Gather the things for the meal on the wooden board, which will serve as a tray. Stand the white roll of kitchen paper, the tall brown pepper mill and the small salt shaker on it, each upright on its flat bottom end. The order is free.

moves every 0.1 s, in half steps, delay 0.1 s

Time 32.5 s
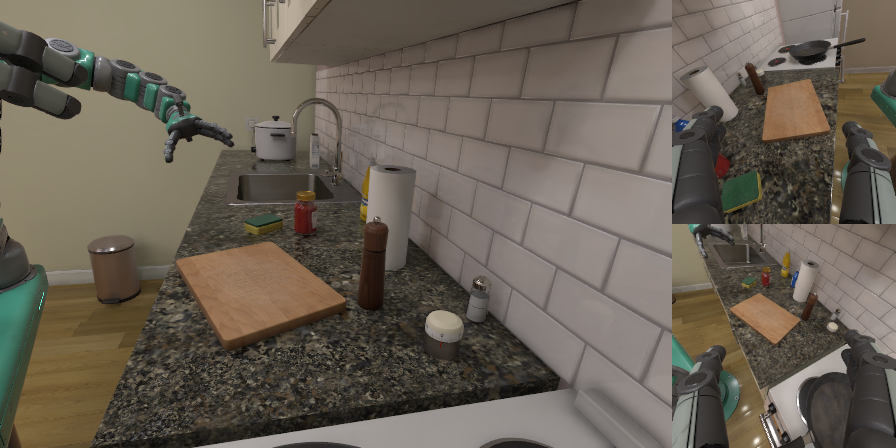C519 R440502315535552578594479472126t500425646i512574647m488574647e356471280 L418533478557538427418527450126t500575645i512426647m488426647e321487510

hold
R506504506t500506500i500494500m500494500
R515512517500502500500t500512500i500489500m500489500
R528522533500504502500t500511500i500489500m500489500
R542530548500506504500t500509499i500490499m500490499
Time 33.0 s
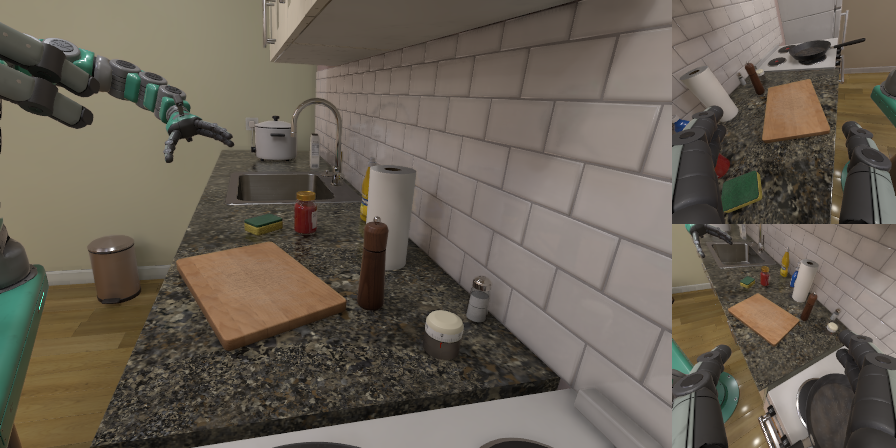C519 R443504318536552578593479471115t500434646i512565647m488565647e357471280 L418533478557538427418527450126t500575645i512426647m488426647e321487510

R551538560500508504500t500507500i500489500m500489500
R557544569500510504500t500506500i500489500m500489500
R559546571500512506500t500506500i500488500m500488500
R559544571500514506500t500506500i500490500m500490500
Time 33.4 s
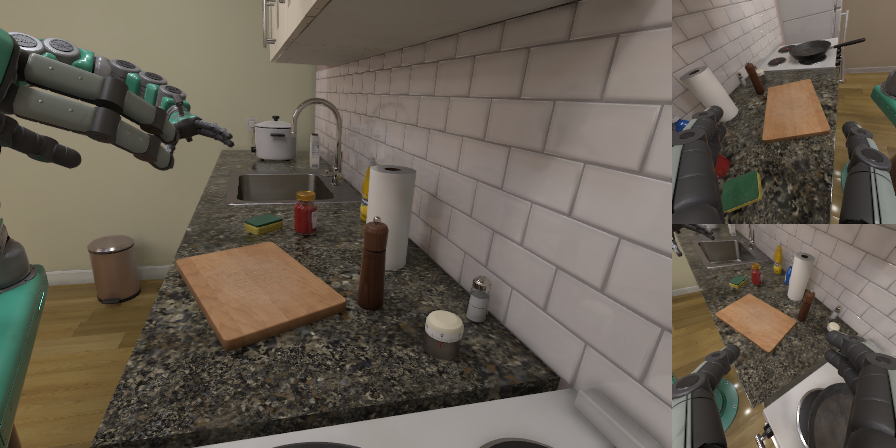C519 R454512331538553576592483466093t500442646i512553647m488553647e364471284 L418533478557538427418527450126t500575645i512426647m488426647e321487510

R561544573500516506500t500507500i500496500m500496500
R561544571500518506500t500508500i500496500m500496500
R561546573500518506500t500503500i500499500m500499500
R561544573500518506500t500505500i500492499m500492499
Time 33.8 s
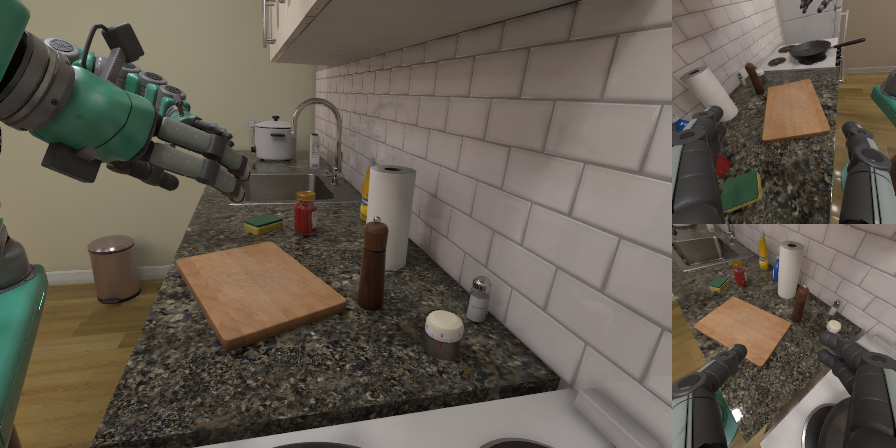C519 R467522346543556571589488456078t500451646i512545647m488545647e374470291 L418533478557538427418527450126t500575645i512426647m488426647e321487510

R561544573500520508500t500500499i500499500m500499500
R561544573500518508500t500501500i500499500m500499500
R561546573500518508500t500511499i500494500m500494500
R561544573500518506500t500503500i500501500m500501500
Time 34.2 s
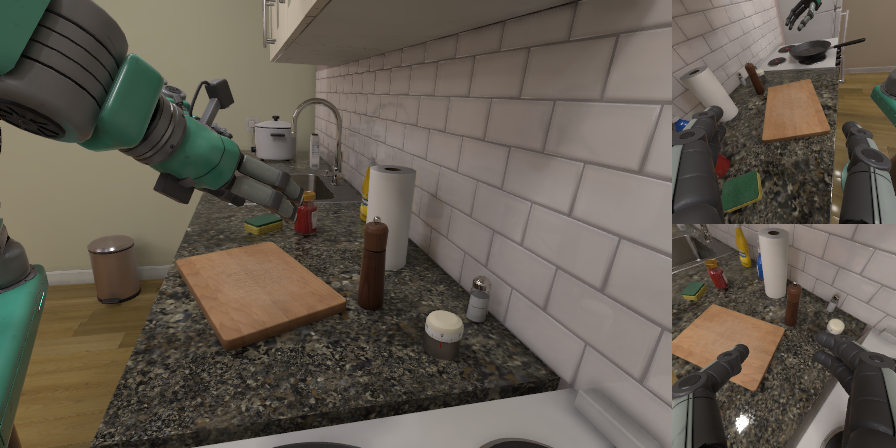C519 R480532362547559566584493446073t500452645i512543647m488543647e388468300 L418533478557538427418527450126t500575645i512426647m488426647e321487510

R559544573500518506500i500502500m500502500
R561544573500516506500
R561548571500514504500
R559550569500512504500
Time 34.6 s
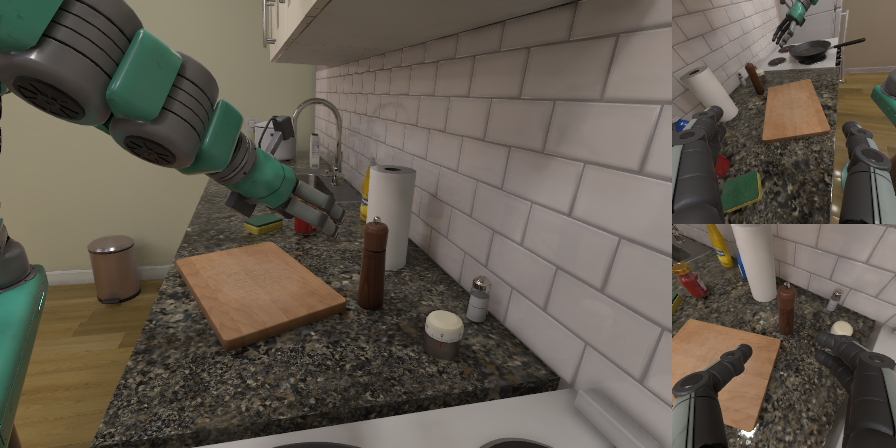C519 R494542377551562560577498437070t500456645i512543647m488543647e404469312 L418533478557538427418527450126t500575645i512426647m488426647e321487510

R551546560500510502500
R544540552500508502500
R534532538502506502500
R523522525500504500500
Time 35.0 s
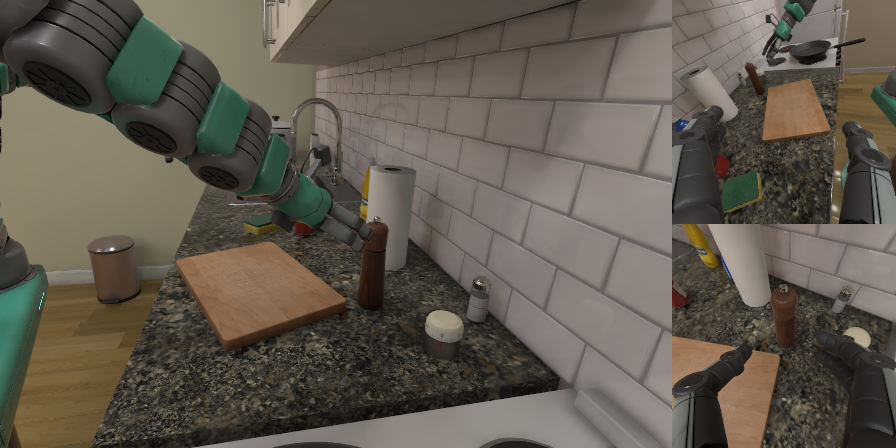C519 R504551389552563557573500432071t500455645i512543647m488543647e419472323 L418533478557538427418527450126t500575645i512426647m488426647e321487510

R513512513500504498500
hold
hold
R500502502t500501500i500499500m500499500
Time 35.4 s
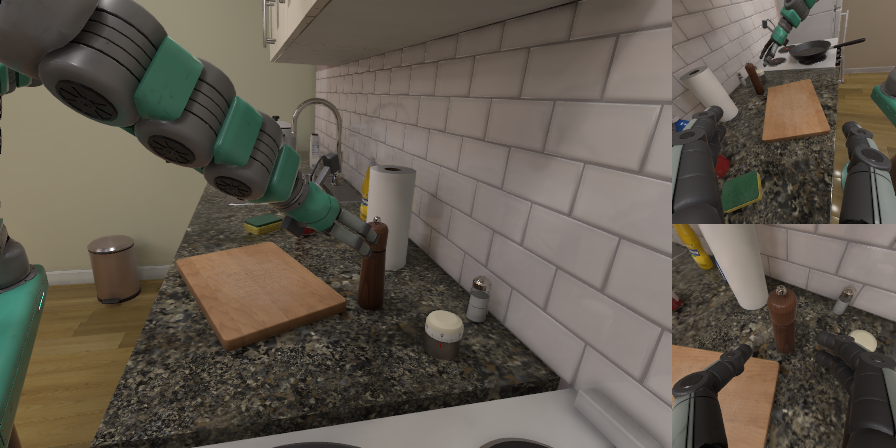C519 R506553392554563556572500431071t500455645i512543647m488543647e423475326 L418533478557538427418527450126t500575645i512426647m488426647e321487510

R508508508
R515518517t500509500i500494500m500494500
R527530527t500502500i500498500m500498500
R534538534t500506500i500495500m500495500
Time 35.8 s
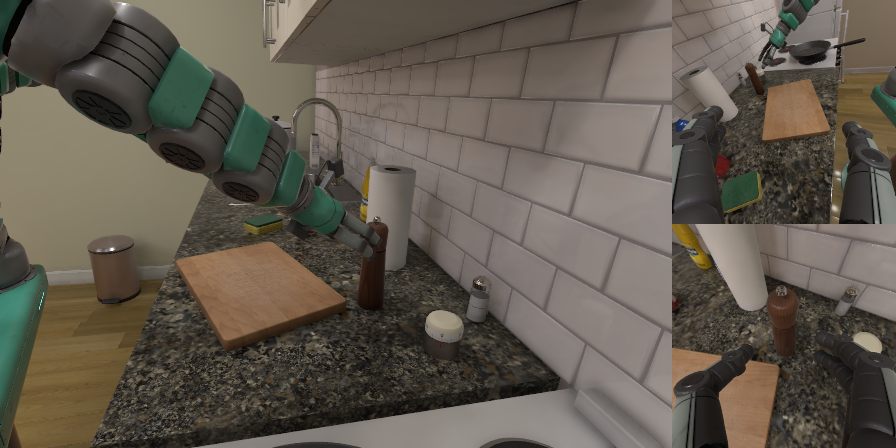C519 R509556394554563556572500431064t500459645i512541647m488541647e426476327 L418533478557538427418527450126t500575645i512426647m488426647e321487510

R534540536t500499500i500499500m500499500
R532538534
R527534529t500499500
R521526525
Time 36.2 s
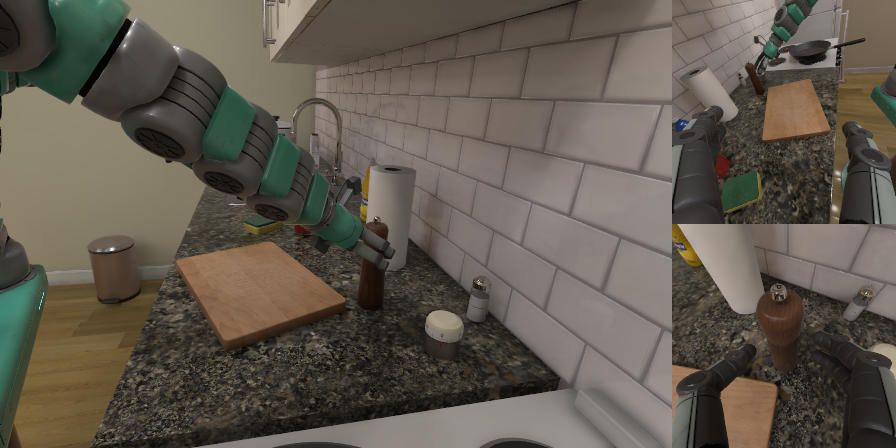C519 R517566402554563556572500431062t500460645i512539647m488539647e438484333 L418533478557538427418527450126t500575645i512426647m488426647e321487510

R515516517
R512512511
hold
hold
